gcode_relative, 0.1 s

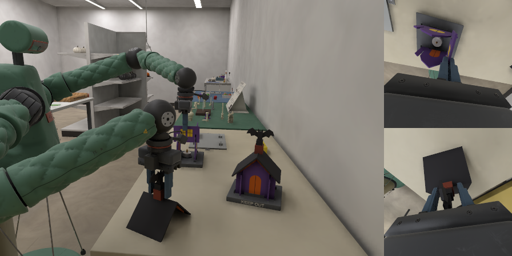R 478 -673 93, 0 0 -100, 62 -79 0, 44. L 696 -283 167, 0 0 -100, -44 -90 0, 3. Camera 306 -1328 435, 36 90 -24, 93 -37 2

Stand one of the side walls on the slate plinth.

T2 G91 G1 X-0.4 Y-0.2 Z-10.7 A0.0 B0.0 C0.0 S0.4
